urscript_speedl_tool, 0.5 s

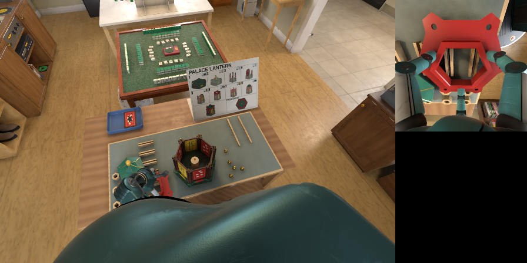R -218 840 233, 0 100 0, -21 0 -98, 105, tips 0 -61 153, 53 31 153, -52 30 153. Base. Head -37 57. Camera 893, 0 84 54, 100 0 0

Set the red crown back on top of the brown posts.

speedl(in_tool([0.000, -0.012, -0.108, 0.02, 0.00, 0.04]), a=5)
rq_move(99)
set_thumb([0.000, 0.000, 0.000])
set_index([0.000, 0.000, 0.000])
set_middle([0.000, 0.000, 0.000])
set_base([0.000, 0.000, 0.000])
set_head([0.00, 0.00])
